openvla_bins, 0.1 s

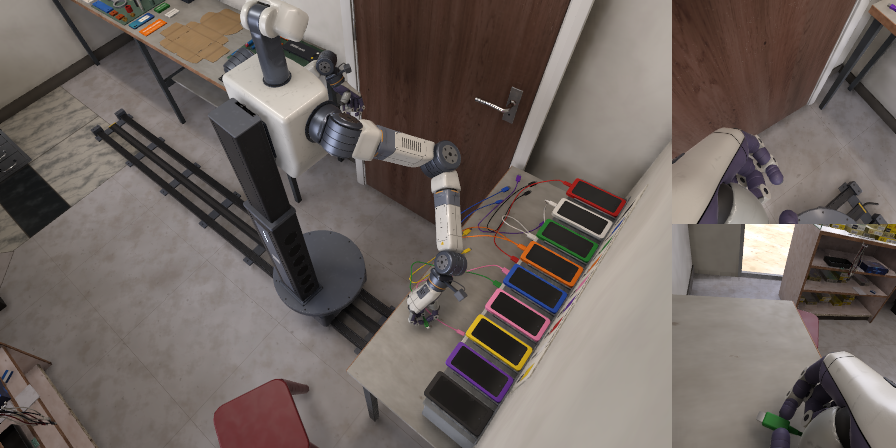R 272 307 1319, 20 80 57, -96 29 -7, 4, tips 18 31 106, 19 55 108, 7 45 64, -10 42 58, -22 41 52. L 62 -411 1643, 2 96 26, -81 17 -57, 14, tips 17 -26 106, 17 -67 108, 7 -43 74, -10 -40 66, -21 -39 60. Base. Camera 2104, -10 -54 -84

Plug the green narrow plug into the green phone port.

126 117 116 127 126 127 2 128 128 128 128 128 128 128 128 128 128 128 128 128 128 128 128 128 128 128 128 128 39 128 128 128 128 128 128 128 128 128 128 128 128 128 128 128 128 128 128
